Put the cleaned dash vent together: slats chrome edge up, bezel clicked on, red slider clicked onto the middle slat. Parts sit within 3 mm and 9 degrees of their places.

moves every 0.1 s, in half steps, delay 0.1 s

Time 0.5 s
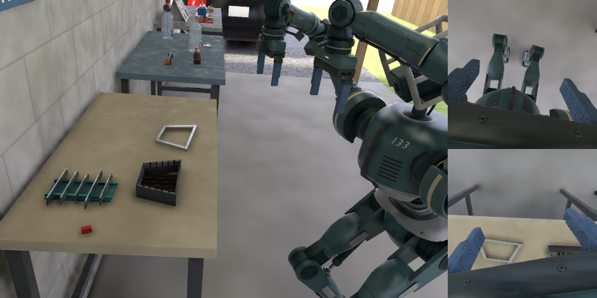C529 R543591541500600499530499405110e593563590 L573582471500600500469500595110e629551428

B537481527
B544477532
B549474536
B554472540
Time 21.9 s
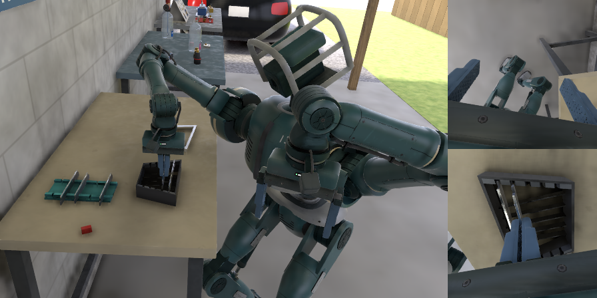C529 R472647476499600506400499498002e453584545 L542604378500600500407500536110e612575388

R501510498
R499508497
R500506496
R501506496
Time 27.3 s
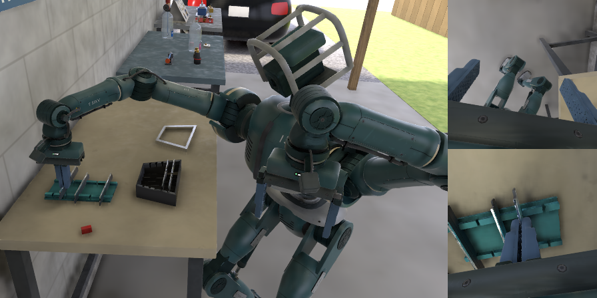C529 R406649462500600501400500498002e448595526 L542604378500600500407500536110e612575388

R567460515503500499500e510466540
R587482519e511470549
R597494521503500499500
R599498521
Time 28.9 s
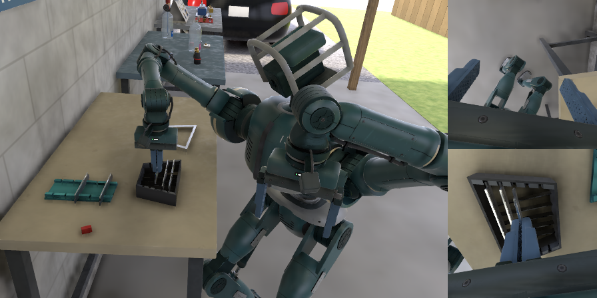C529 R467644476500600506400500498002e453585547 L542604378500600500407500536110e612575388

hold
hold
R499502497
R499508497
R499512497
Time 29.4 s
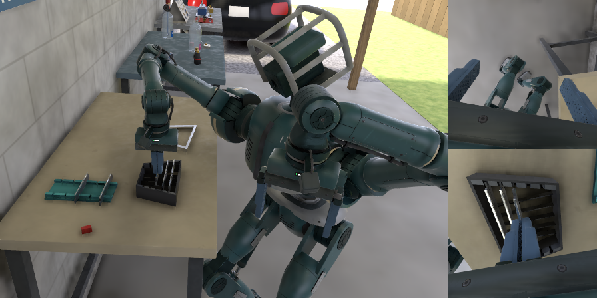C529 R467645476500600506400501498002e453585546 L542604378500600500407500536110e612575388

R500512500
R500512500
R500512500
R500510500
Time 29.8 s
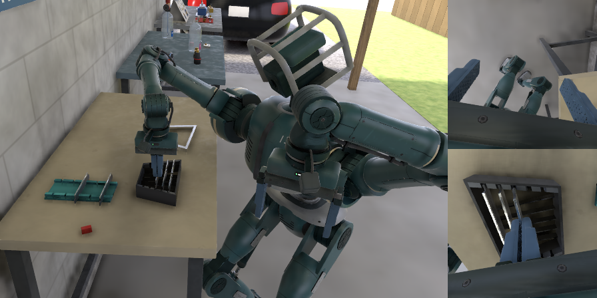C529 R467648476500600506400500498002e452586546 L542604378500600500407500536110e612575388

R501506498
R501504496
R500506496
R500508500497500501500
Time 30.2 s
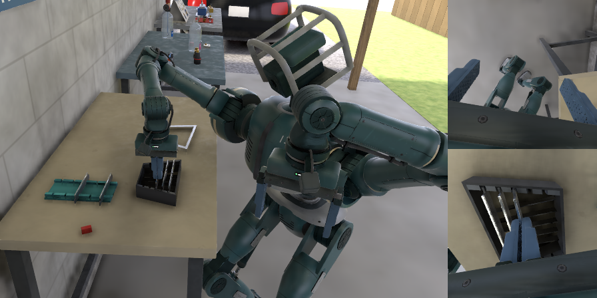C529 R467649475500600506400500498002e452586546 L542604378500600500407500536110e612575388

R500508500
R499508502496500500500
R500508500496500500500
R500506500496500500500
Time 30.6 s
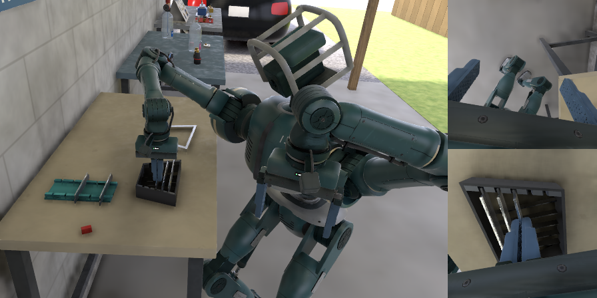C529 R467651475500600503400500498002e452588547 L542604378500600500407500536110e612575388

R500504500
hold
hold
R500500500500500500510
R500500500500500500507
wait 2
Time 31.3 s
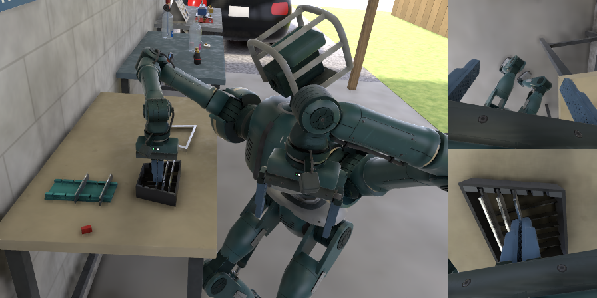C529 R467652475500600502400500498003e451588547 L542604378500600500407500536110e612575388

hold
hold
R500490500
R500466500e509484505
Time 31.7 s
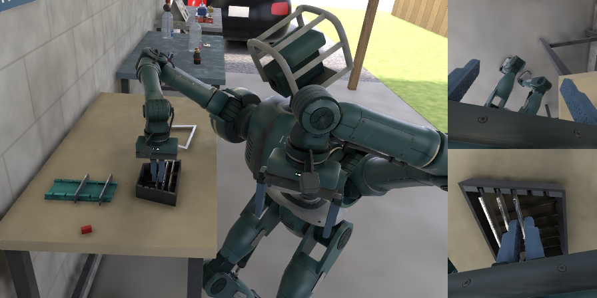C529 R467651475500600502400500498008e451588547 L542604378500600500407500536110e612575388

R486456497e509484505
R456468487e503494499
R428486481501500498512e495504490
R414496477
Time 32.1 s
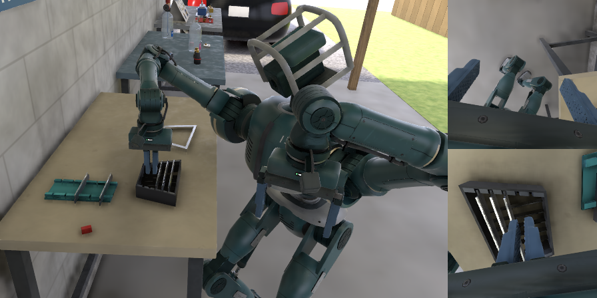C529 R459644473500600502400500498014e452586547 L542604378500600500407500536110e612575388

R412500477
R413502475
R417506476499500502500
R426508480
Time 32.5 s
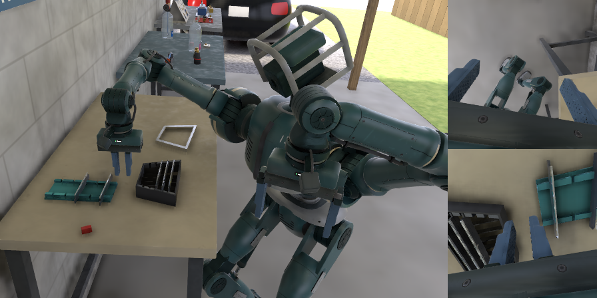C529 R440644468501600502400501498020e450589541 L542604378500600500407500536110e612575388

R442516484
R466528489
R483532493e497506492
R494528498
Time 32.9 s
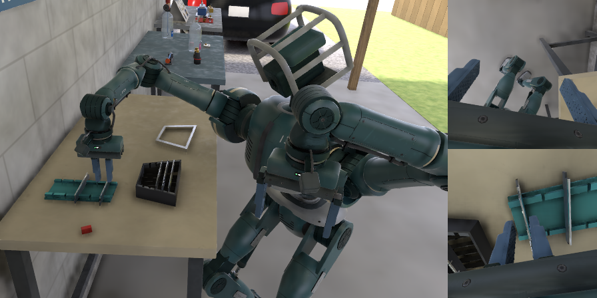C529 R431649465501600502400501498020e449592537 L542604378500600500407500536110e612575388

R500518500
R502510501
R500504500
hold
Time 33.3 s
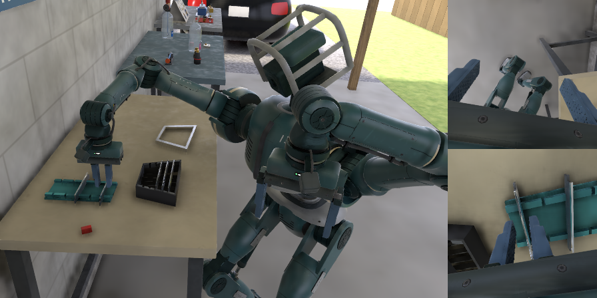C529 R431652465500600501400500498020e448592537 L542604378500600500407500536110e612575388

hold
R499510502
R499522502
R500524500
R500516500
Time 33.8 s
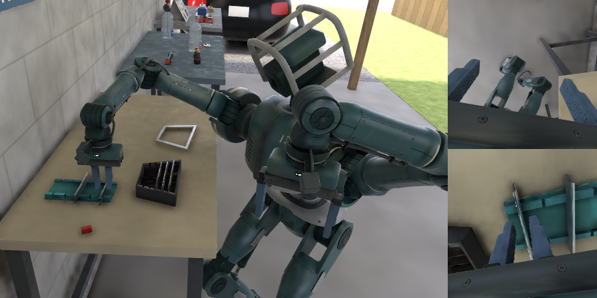C529 R431655465500600501400500498020e448594538 L542604378500600500407500536110e612575388

R500508500
hold
hold
R500500500500500500480
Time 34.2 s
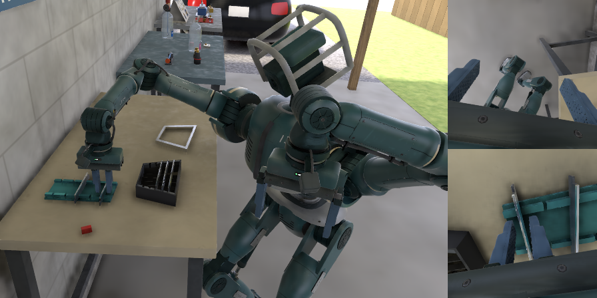C529 R431657465500600501400500498020e448594538 L542604378500600500407500536110e612575388

hold
hold
hold
hold
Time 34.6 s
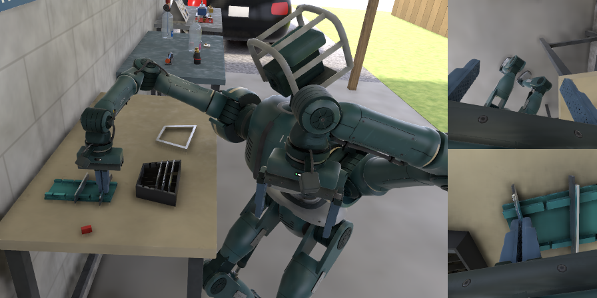C529 R431657465500600501400500498002e448594538 L542604378500600500407500536110e612575388

hold
R500496500
R500472500
R504448501
R521434508502500501500
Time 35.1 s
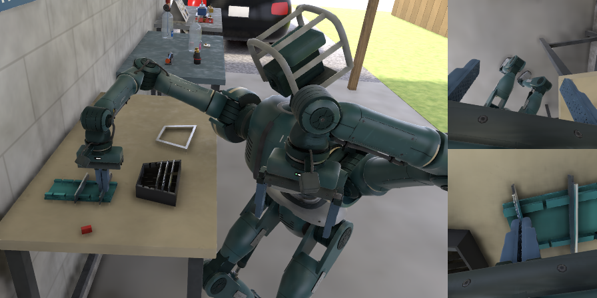C529 R431653465500600501400500498002e448592538 L542604378500600500407500536110e612575388

R541438516
R567458526504500500500e516472530
R587482536
R591496537504500500500
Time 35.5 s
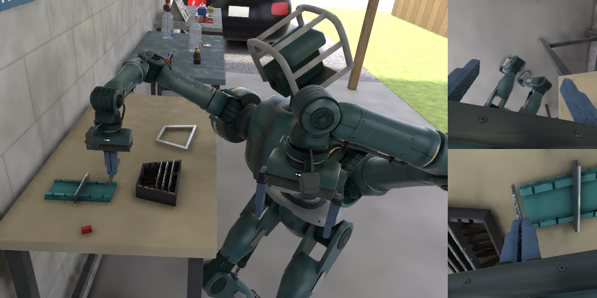C529 R442642470500600503400500498002e451587544 L542604378500600500407500536110e612575388

R583500534
R571502528503500499500
R556506522503500499500
R535512514
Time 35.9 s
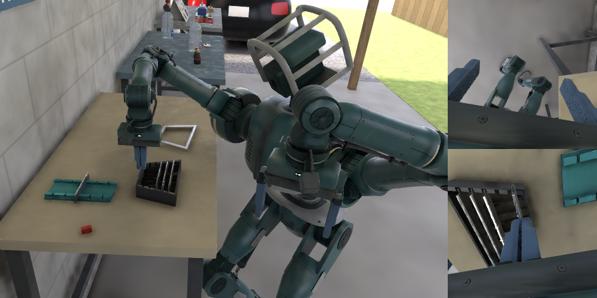C529 R459642477499600505400499498002e453586549 L542604378500600500407500536110e612575388

R519516507e502498501
R507512503
hold
hold
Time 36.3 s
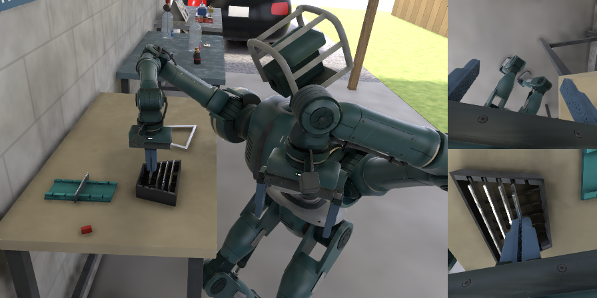C529 R463644478500600506400500498002e453586549 L542604378500600500407500536110e612575388

hold
R500504500
R500510500
R500512500
R500512500501500498500
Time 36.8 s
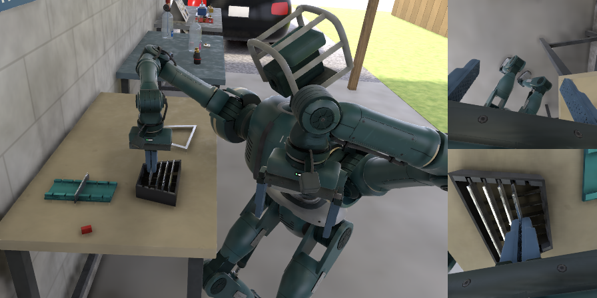C529 R463646478500600506400500498002e453587549 L542604378500600500407500536110e612575388

R500512500
R500512500
R501508498
R500504496
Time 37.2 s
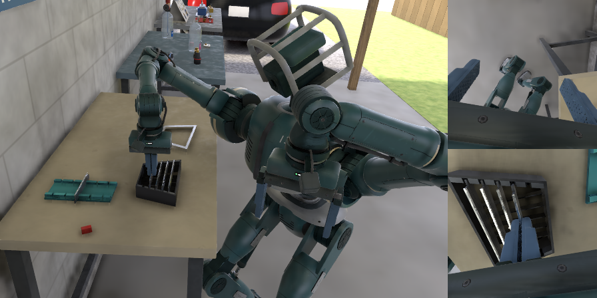C529 R463648478501600506400501498002e452587549 L542604378500600500407500536110e612575388

R500504496
R498508499
R499510502497500501500
R502510501496500500500
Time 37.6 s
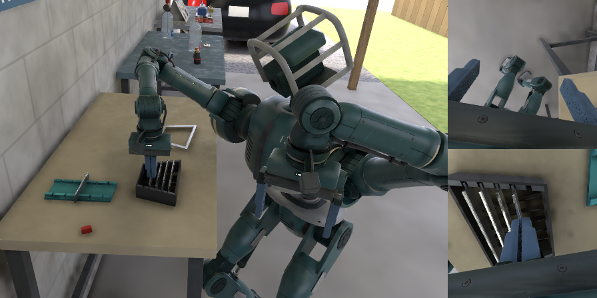C529 R462650478500600505400500498002e452588549 L542604378500600500407500536110e612575388

R500508500494500500500
R500508500494500500500
hold
hold
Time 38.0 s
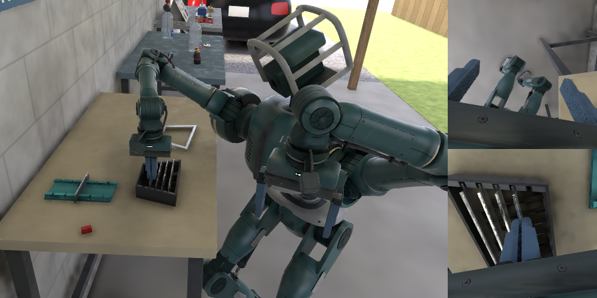C529 R463651478500600502400500498002e451590551 L542604378500600500407500536110e612575388

R500500500
hold
R500500500500500500510
R500500500500500500507
R500496500
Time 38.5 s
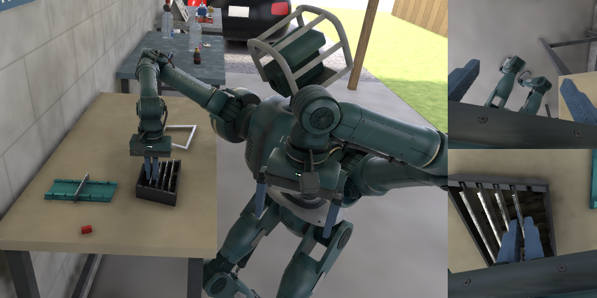C529 R463651478500600502400500498008e451590551 L542604378500600500407500536110e612575388

R500476500
R494456500
R466462493
R436480484500500500512e499496491
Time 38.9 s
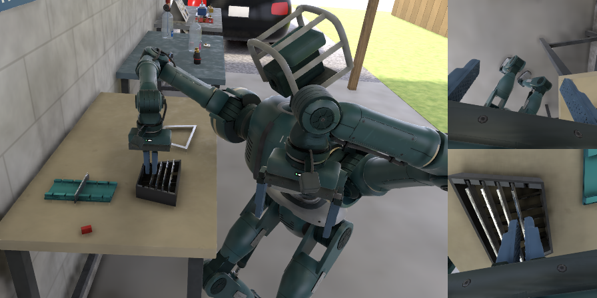C529 R460645477500600501400500498008e452588551 L543604378500600500407500536110e612575388

R415494480e496500481
R407498479e492504476
R405500478
R405502478
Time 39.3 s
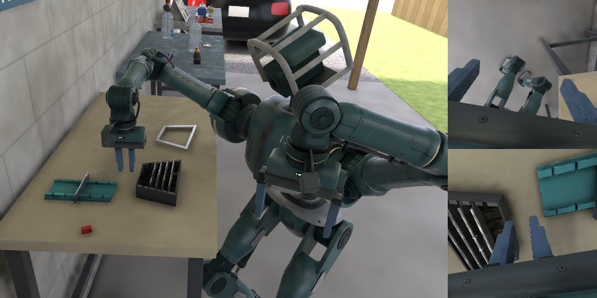C529 R440644473501600501400501498020e451589546 L542604378500600500407500536110e612575388

R408504477
R412504479
R419506481
R429510483
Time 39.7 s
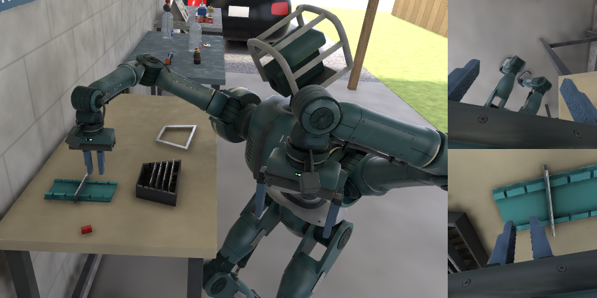C529 R423644469501600501400501498020e449591540 L542604378500600500407500536110e612575388

R451522487
R473532492
R489532496
R496524499
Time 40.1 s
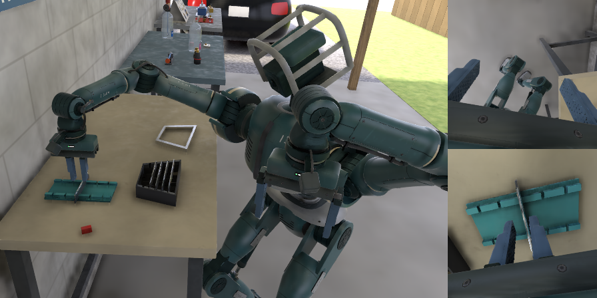C529 R414650466501600501400501498020e447595533 L542604378500600500407500536110e612575388

R500514500
hold
hold
hold
R500510500
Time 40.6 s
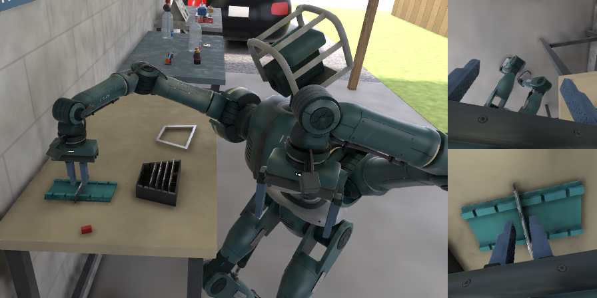C529 R414652466500600501400500498020e447596533 L542604378500600500407500536110e612575388

R499522502e500500500
R499524502
R500516500
R500508500
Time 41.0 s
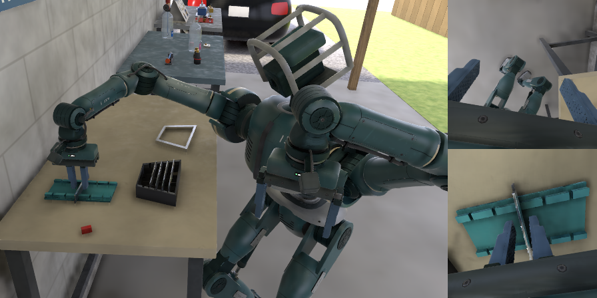C529 R414656466500600501400500498020e447596533 L542604378500600500407500536110e612575388

hold
hold
R500500500499500502480
hold
R500500500500500500500
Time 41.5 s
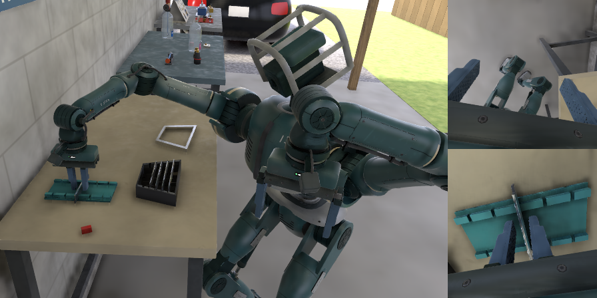C529 R414657466500600501400500498016e447596533 L542604378500600500407500536110e612575388

hold
hold
hold
R500486500
